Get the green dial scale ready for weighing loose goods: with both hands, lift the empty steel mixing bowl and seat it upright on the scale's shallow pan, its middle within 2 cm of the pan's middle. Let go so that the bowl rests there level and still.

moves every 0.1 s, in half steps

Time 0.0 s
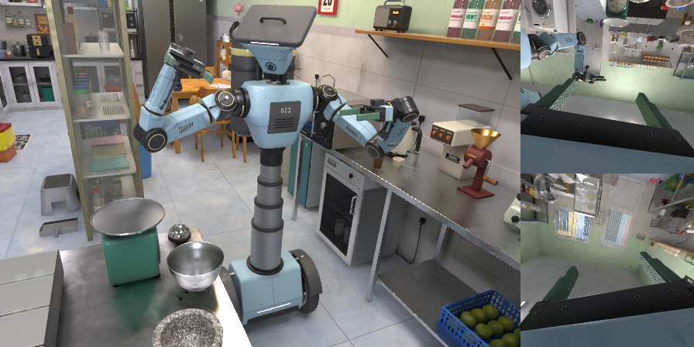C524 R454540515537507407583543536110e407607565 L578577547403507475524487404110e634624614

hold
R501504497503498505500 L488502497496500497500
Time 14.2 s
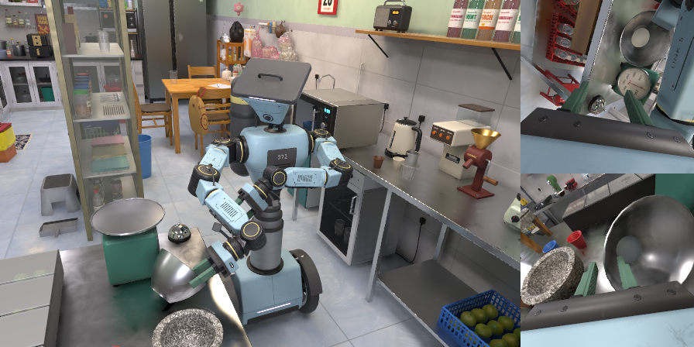C524 R456672450420542457460517590035e458635534 L483667520434561456450421466064e585644579

hold
hold
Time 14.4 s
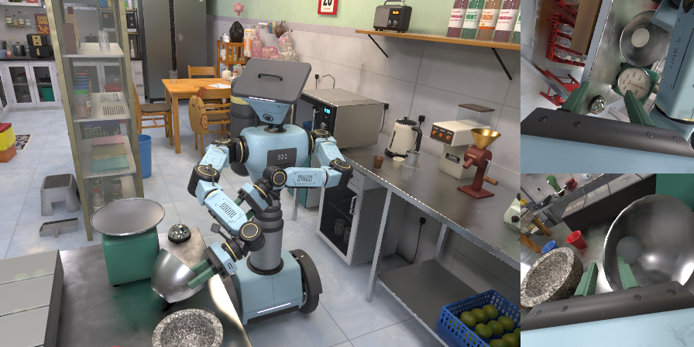C524 R455672450420542457460517590035e458636534 L483667520434561456450421466064e585644579

R502500499500500500465
hold
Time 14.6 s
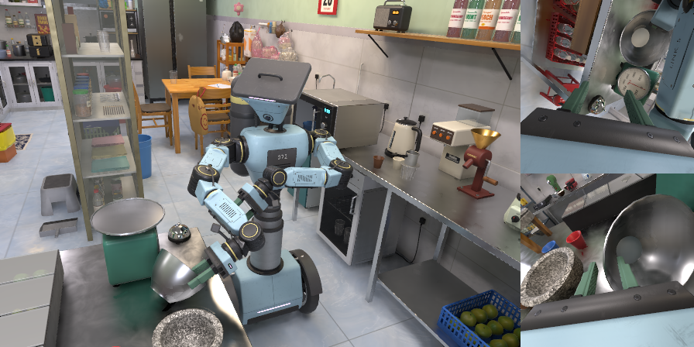C524 R456672450420542457460517590035e458636534 L483667520434561456450421466064e585644579

hold
hold
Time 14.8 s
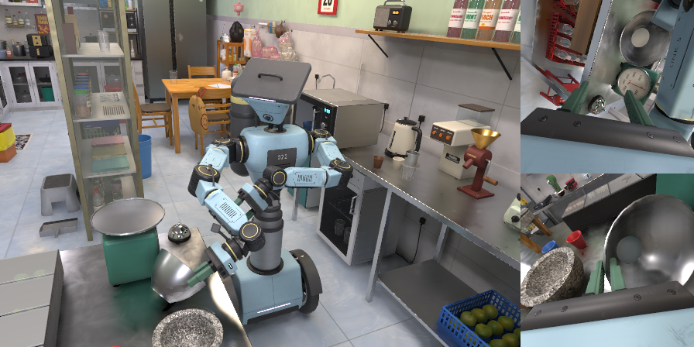C524 R456672450420542457460517590012e458636534 L483667520434561456450421466064e585644579

hold
hold
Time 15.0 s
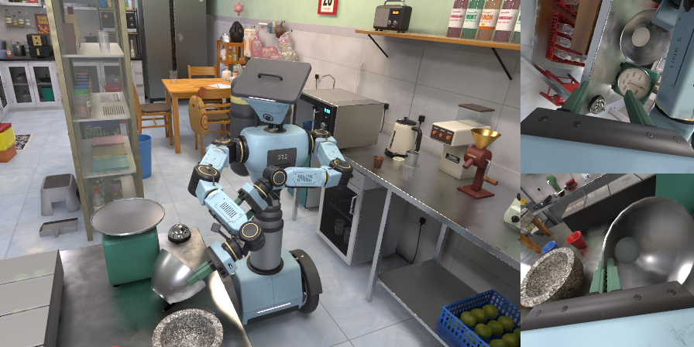C524 R456672450420542457460516590003e458636534 L483667520434561456450421466064e585644579

hold
hold
R512504503505498496500
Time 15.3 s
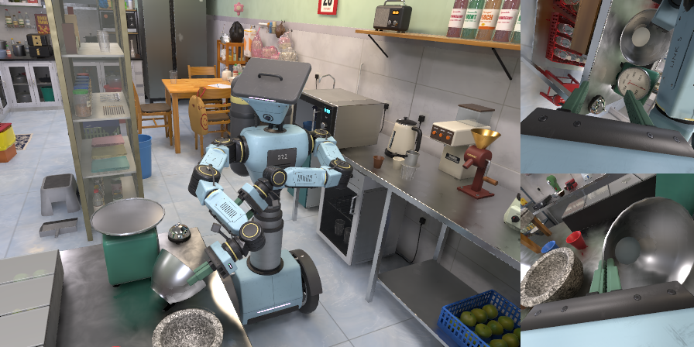C524 R455672450420542457460515590003e458636534 L483667520434561456450421466064e585644579

R526504507510496493500
R535504512515496490500
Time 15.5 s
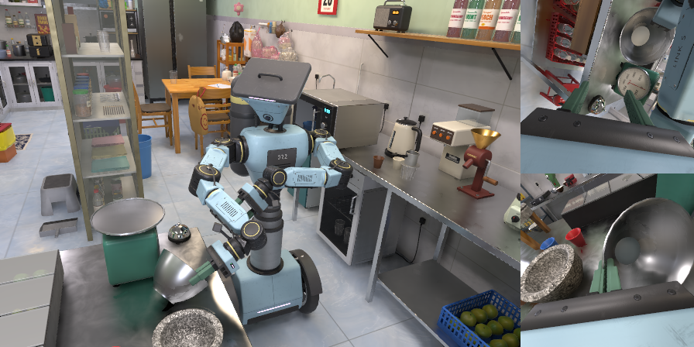C524 R457672450421544458459513590003e459635534 L483667520434561456450421466064e585644579

R535506512522496489500
R533506513525494488500
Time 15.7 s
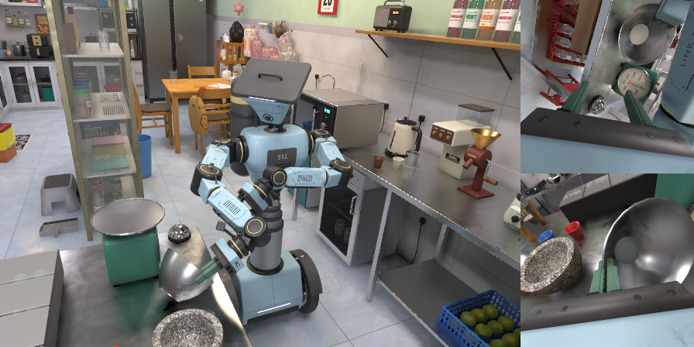C524 R461672452422548459458509590003e461634534 L483667520434561456450421466064e585644579

R534508515525492488500
R528506515525492488500
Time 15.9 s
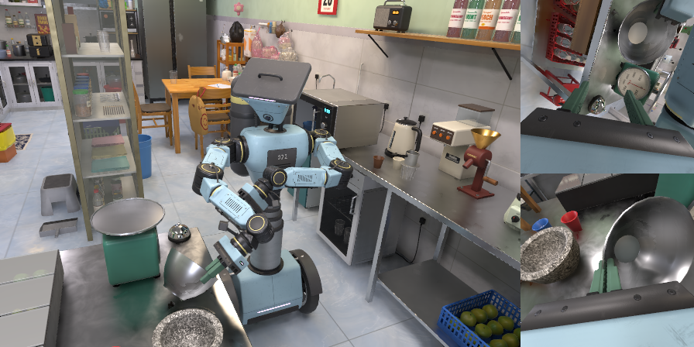C524 R464673453426555462456503590003e462634534 L483667520434561456450421466064e585644579

R525508515525492488500
R520508513525492488500
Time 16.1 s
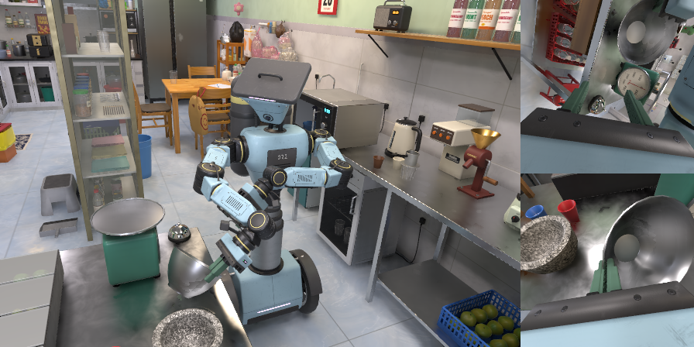C524 R468673455430562466452495588003e462633534 L483667520434561456450421466064e585644579

R518508514525492488500
R513508514526492485500
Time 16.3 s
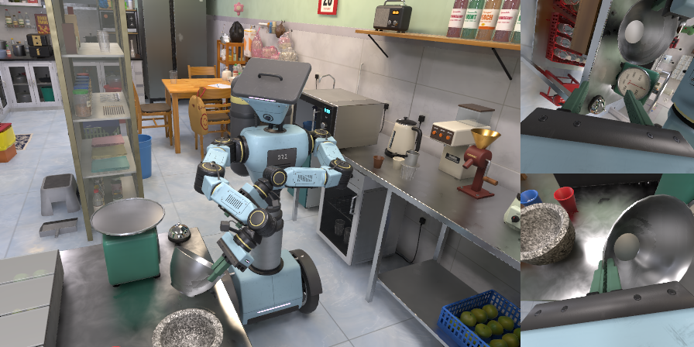C524 R470674456434568469449489585003e463632534 L483667520434561456450421466064e585644579

R511508513524492486500
R509510514524490486500
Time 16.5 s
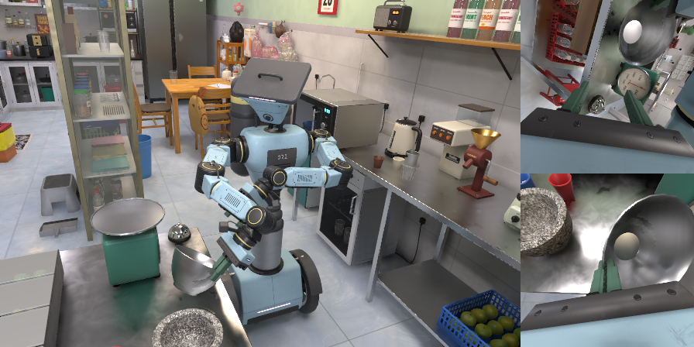C524 R471674457437573473446485583003e463632534 L484667520434561456450421466064e585644579

R509510514524490486500
R506510513523490484500
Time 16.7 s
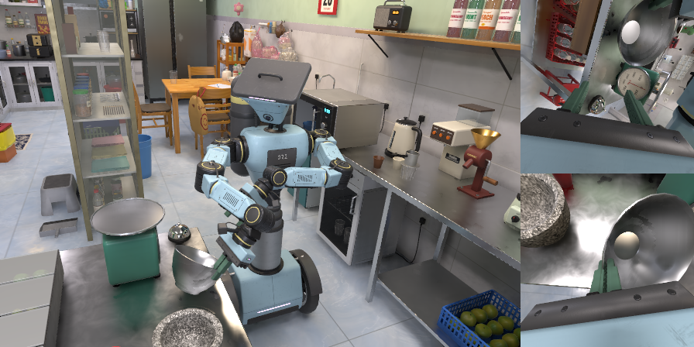C524 R472675459441577477442480579003e463631534 L484667520434561456450421466064e585644579

R503512512523490482500
R501512511523490482500
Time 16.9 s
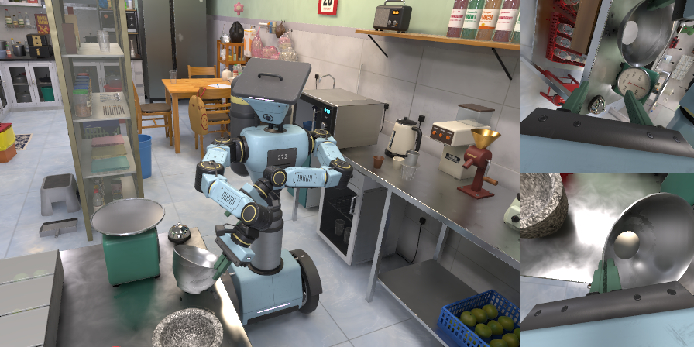C524 R472676460448583482437476574003e463631534 L484667520434561456450421466064e585644579

R502514513521490483500
R503516512521490483500
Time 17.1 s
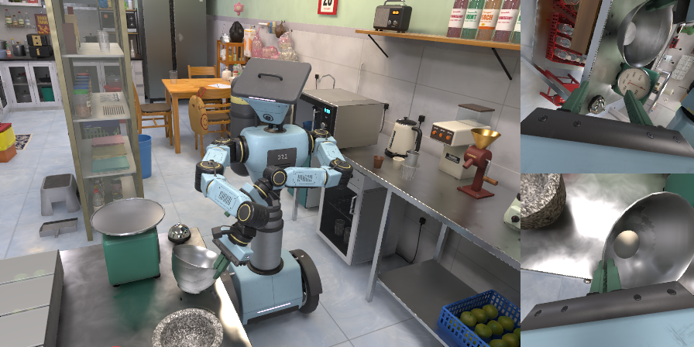C524 R473676462453587487432474569003e462631534 L484667520434561456450421466064e585644579

R501516511521490483500
R503518510519492484500
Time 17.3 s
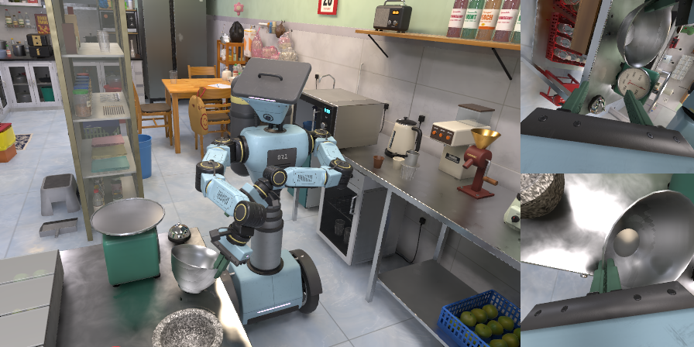C524 R473677463458590492428472564003e463631534 L484667520434561456450421466064e585644579

R504518509517494485500
R505518506514494487500
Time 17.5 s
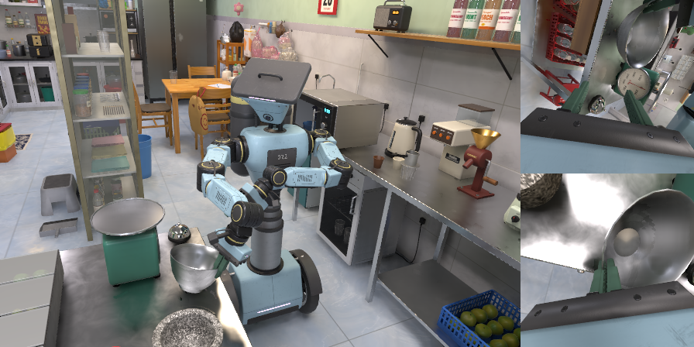C524 R474677464461592496425471560003e465631534 L483667520434561456450421466064e585644579

R504516505509496487500
hold
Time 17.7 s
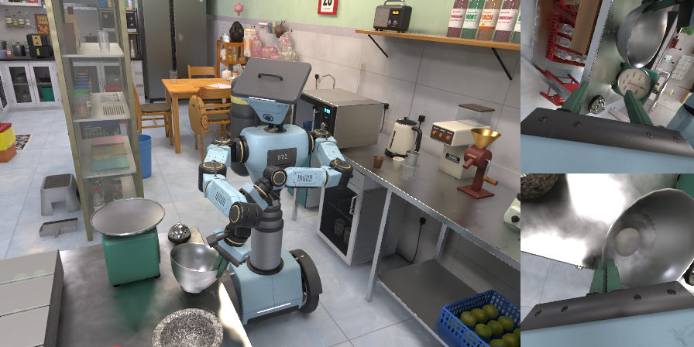C524 R474678465464593499423471557003e465631534 L484667520434561456450421466064e585644579

hold
hold
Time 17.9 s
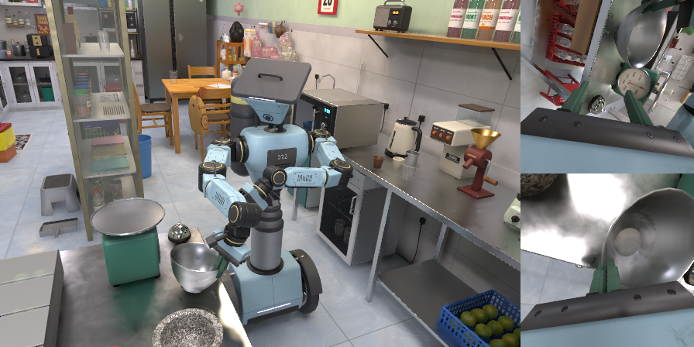C524 R474678465465594500422471556004e465631534 L484667520434561456450421466064e585644579

R499508503504502494500
R500506509509502491500
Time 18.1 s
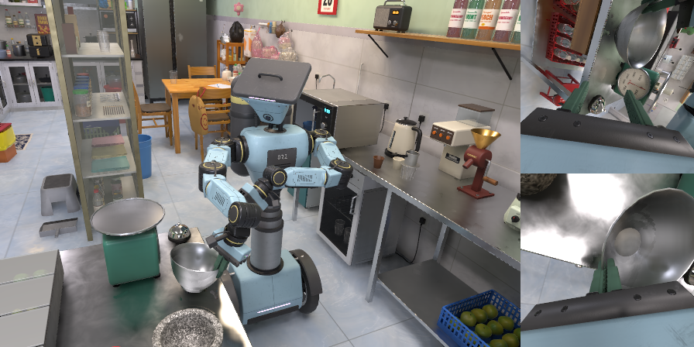C524 R474678465466594501422471556003e466631534 L483667520434561456450421466064e585644579

R501506511510500488500
R499506512511500486500
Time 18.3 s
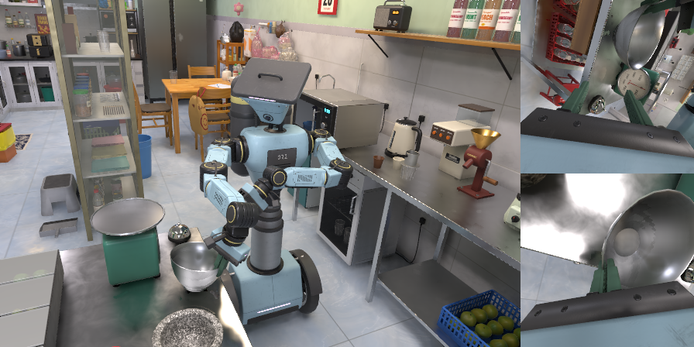C524 R474678466468595504421471555003e466631534 L483667520434561456450421466064e585644579

R497506512511502486500
R499508512511502486500
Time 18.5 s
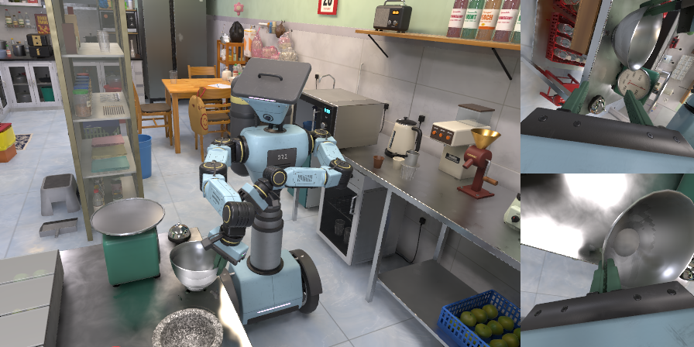C524 R474678467473596508420473553003e466631534 L483667520434561456450421466064e585644579

R500508509510502488500
R499508507506502490527
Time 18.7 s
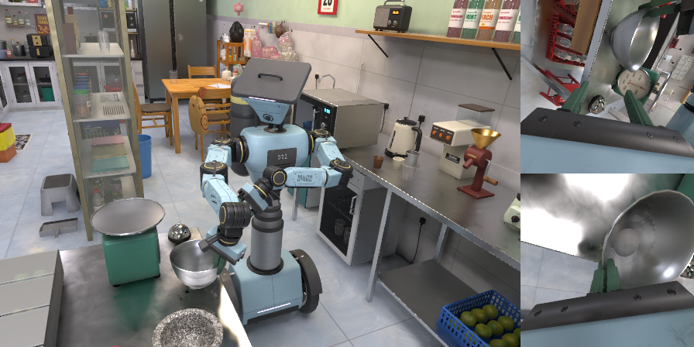C524 R474678469478597514419474552003e468631534 L483667520434561456450421466064e585644579

hold
hold
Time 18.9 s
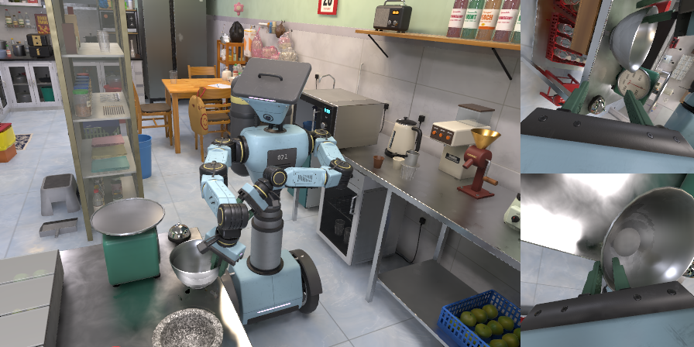C524 R474679470480597515418476552027e466632534 L483667520434561456450421466064e585644579

L500500500
R500494500500500500507
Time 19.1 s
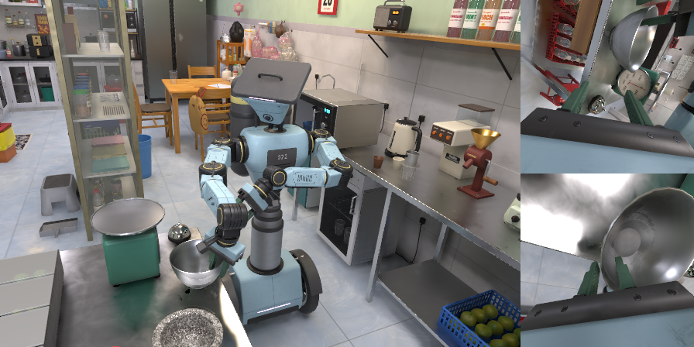C524 R474679470480597514418476552030e466632534 L484667520434561456450421466064e585644579

R503472496
R506448495500500500506
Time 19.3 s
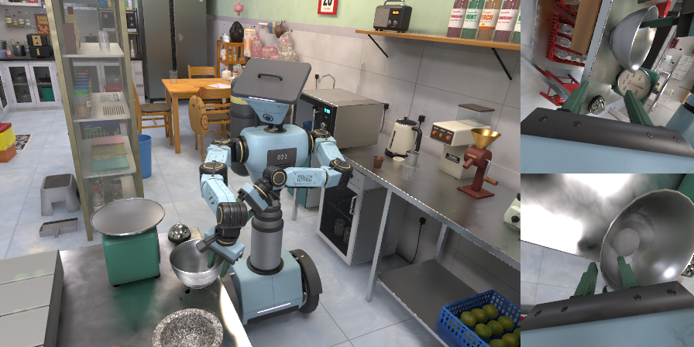C524 R474676469481597514418476552037e468630534 L483667520434561456450421466064e585644579

R505436502495504498500
R497438508488508499500
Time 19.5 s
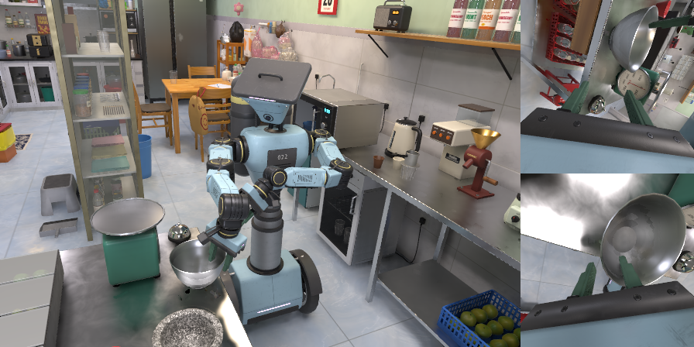C524 R476669469481597513419477553043e470627534 L484667520434561456450420466064e585644579

R482452513483512497500
R483466520479516494500 L500500500
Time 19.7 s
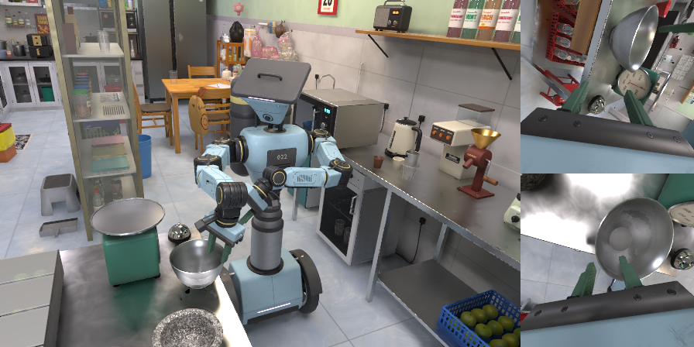C524 R474664470482598508421481558043e459625535 L483667520434561456450421466064e585644579

R475476530477518494504
R462484541474520493500
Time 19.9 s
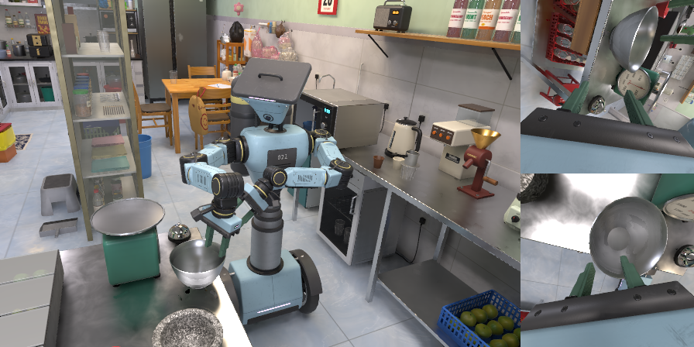C524 R472661473484599500424488564047e447625537 L484667520434561456450421466064e585644579

R453492550472522493500
R448498557472522493500
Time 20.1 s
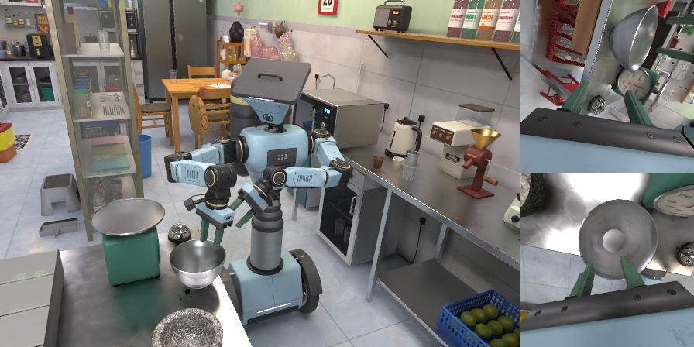C524 R468660477486599493428495569047e433626542 L483667520434561456450421466064e585644579

R445506560474520493500
R444512563474520493500
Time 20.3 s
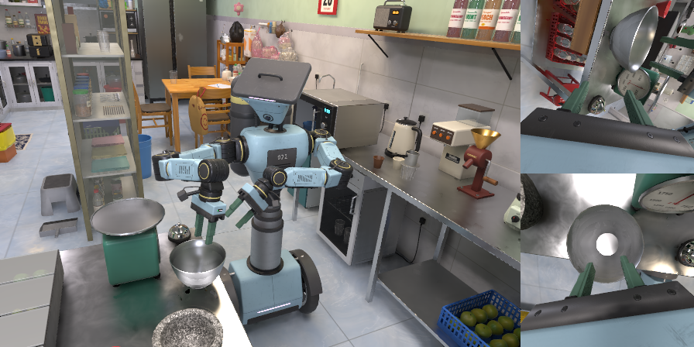C524 R461660485487597481435506576047e421629548 L483667520434561456450421466064e585644579

R448516559476520492503
R457518550479518493500
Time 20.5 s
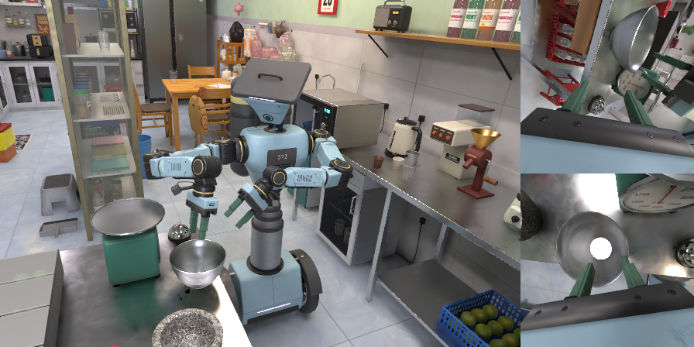C524 R455662491488595473441515580050e412631556 L483667520434561456450421466064e585644579

R470516539484512494500
R482516531490508498500
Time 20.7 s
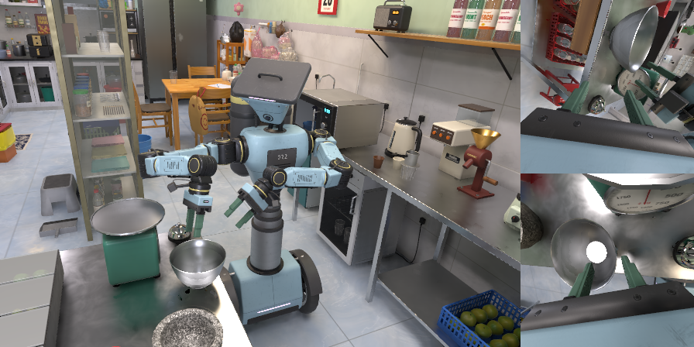C524 R452663496488594467446522581050e406633562 L483667520434561456450421466064e585644579

R488512521495506498500
hold
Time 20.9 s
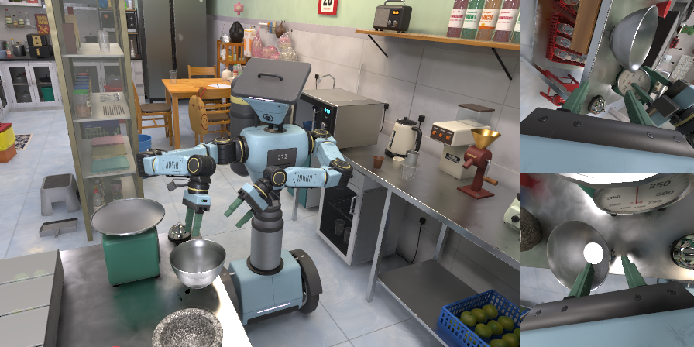C524 R451664498488593465447524582050e404634565 L483667520434561456450421466064e585644579

hold
hold
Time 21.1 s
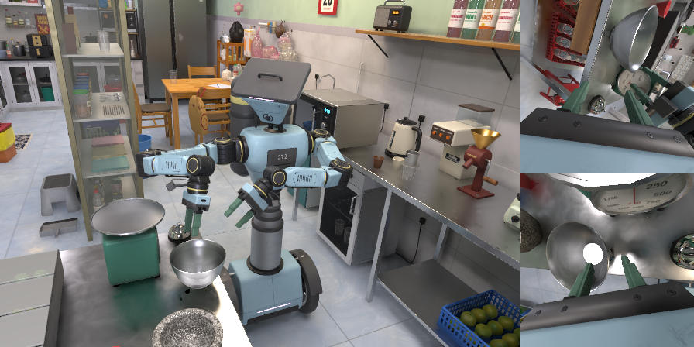C524 R450665498488593465448525582050e403634565 L483667520434561456450421466064e585644579

hold
R497522490
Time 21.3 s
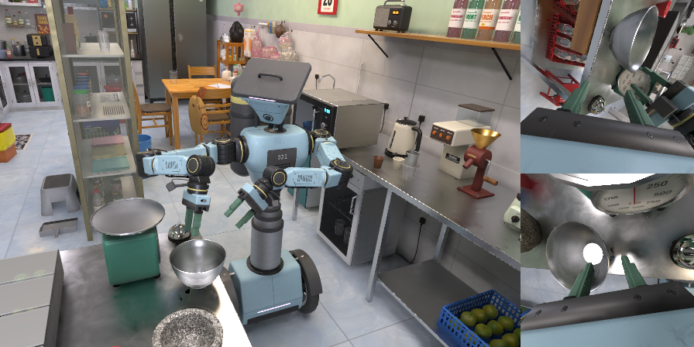C524 R450665498488593465448524582050e404634565 L483667520434561456450421466064e585644579

R498544481500502500495
R496554478
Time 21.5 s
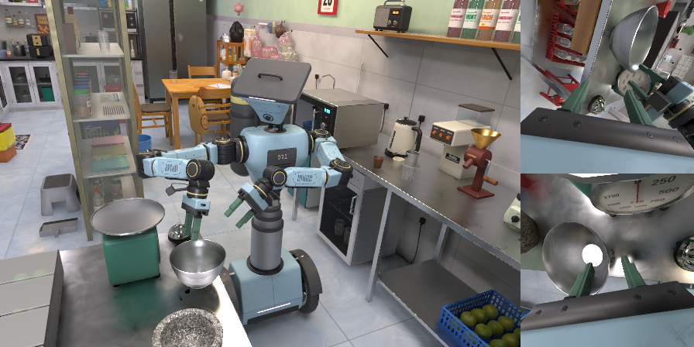C524 R450668497488593465448524582049e404635565 L483667520434561456450421466064e585644579

R495550480500502500491
R495540485
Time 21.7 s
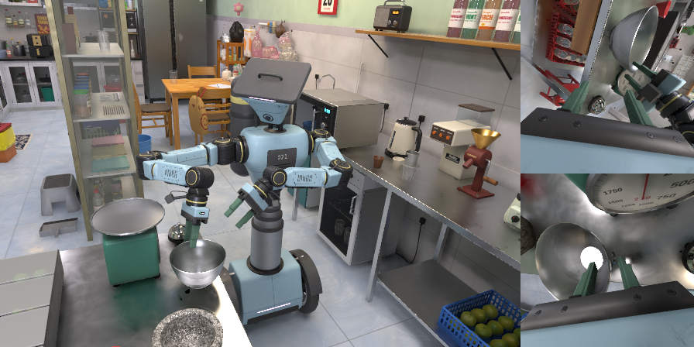C524 R450675494487593465449524583036e404636564 L483667520434561456450421466064e585644579

R497528488
R499514494
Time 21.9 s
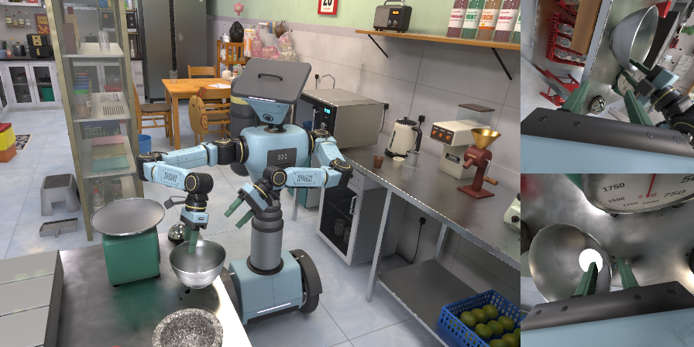C524 R449678493487593465450524583036e404636564 L483667520434561456450421466064e585644579

hold
hold
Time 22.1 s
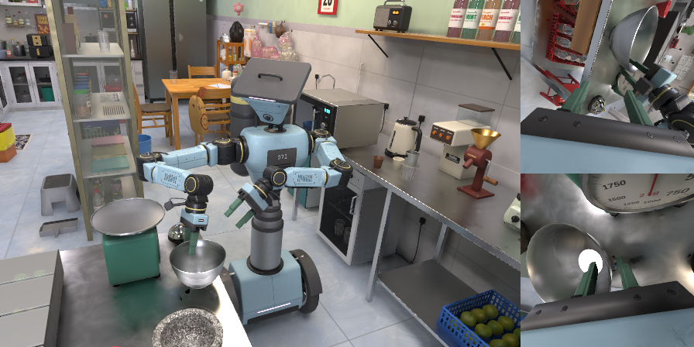C524 R449679493487593465449524583036e404637564 L483667520434561456450421466064e585644579

R500498500500500500464
hold
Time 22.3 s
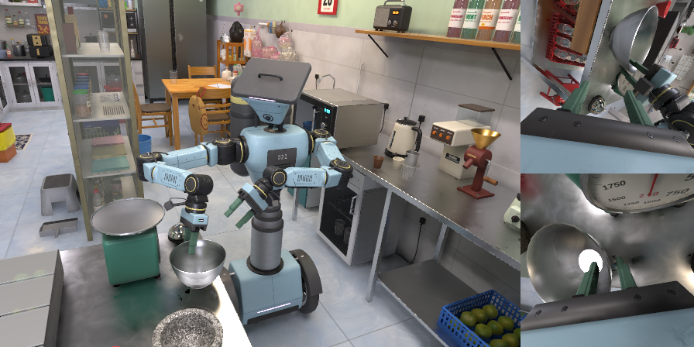C524 R449678493487593465450524583025e404637564 L483667520434561456450421466064e585644579

R500500500
hold
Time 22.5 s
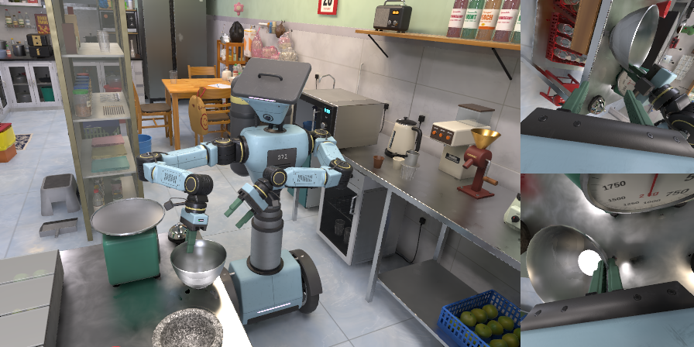C524 R449678492488593465450525583004e404637564 L483667520434561456450421466064e585644579

hold
hold
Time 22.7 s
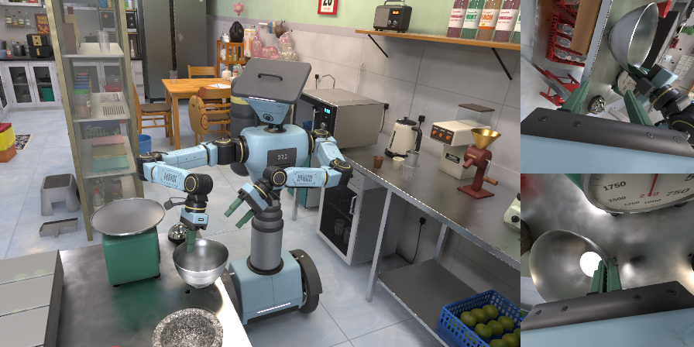C524 R449678492488593464450525583003e404636564 L483667520434561456450421466064e585644579

hold
hold
R495504509503494501500
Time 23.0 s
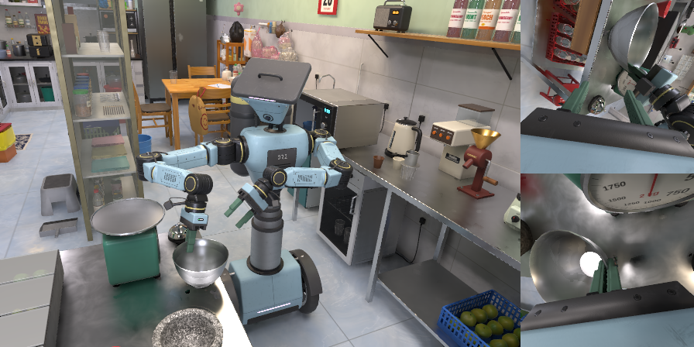C524 R449678492488593464450525583003e404636564 L483667520434561456450421466064e585644579

R492504515503488501500 L497502499
R485504520503482501500 L496502500501498502500
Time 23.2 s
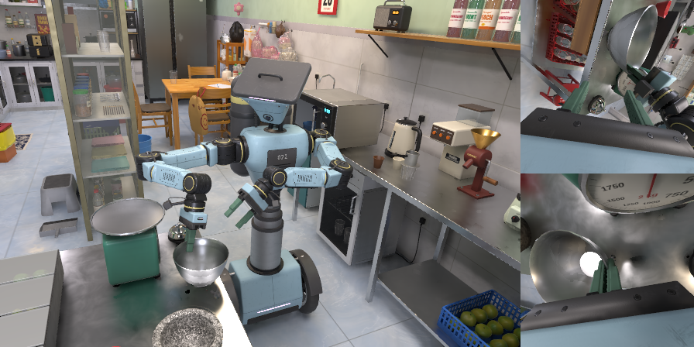C524 R448678494490593464447526581003e402637566 L483667520434561456450421466064e585644579

R483504524503478501500 L495504498
R481504529503476501500 L491508495502498499500
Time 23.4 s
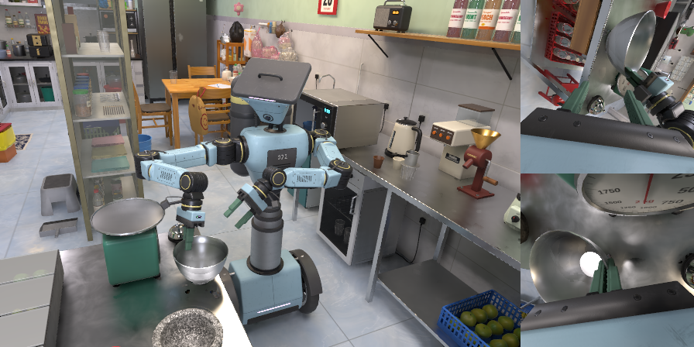C524 R447678496493593464441526576003e400637570 L483667520434560456451420465064e584644579

R479504535502474499500 L485512492
R479504539502474499500 L479516488500498500500
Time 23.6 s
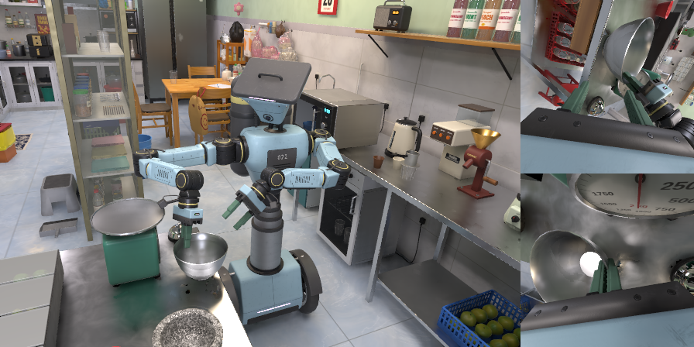C524 R445678500498593463434526570003e397637575 L481668519434561456450421465064e582644579

R481504543503474501500 L474522484500498500489
R483504544503480501500 L470528479
